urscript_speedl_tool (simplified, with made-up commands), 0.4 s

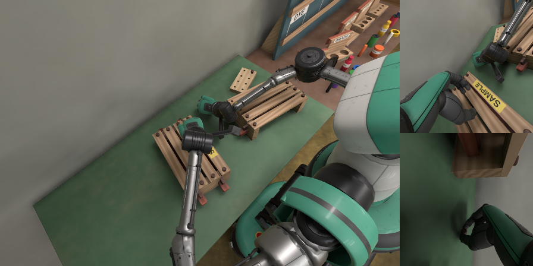R -6 815 641, 15 71 69, -98 0 21, 2, tips 15 36 124, 16 61 126, 7 44 68, -10 40 61, -21 40 55. L -42 639 364, 0 100 5, 23 5 -97, 42, tips 15 -18 125, 24 -75 125, 6 -75 126, -10 -40 66, -21 -39 60. Base. Camera 828, -5 85 52, 100 6 0

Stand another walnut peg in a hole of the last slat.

right: speedl(in_tool([-0.023, 0.000, -0.024, -0.01, 0.01, 0.01]), a=5)
right: rq_move(255)
right: set_thumb([-0.002, -0.005, 0.003])
right: set_index([-0.003, 0.006, 0.002])
right: set_middle([0.000, 0.000, -0.005])
right: set_ring([0.000, 0.003, -0.005])
right: set_little([-0.002, 0.002, -0.003])
left: speedl(in_tool([0.000, 0.000, 0.000, 0.00, 0.00, 0.00]), a=5)
left: rq_move(143)
left: set_thumb([0.000, 0.000, 0.000])
left: set_index([0.000, 0.000, 0.000])
left: set_middle([0.000, 0.000, 0.000])
left: set_ring([0.000, 0.000, 0.000])
left: set_little([0.000, 0.000, 0.000])
set_base([0.000, 0.000, 0.000])
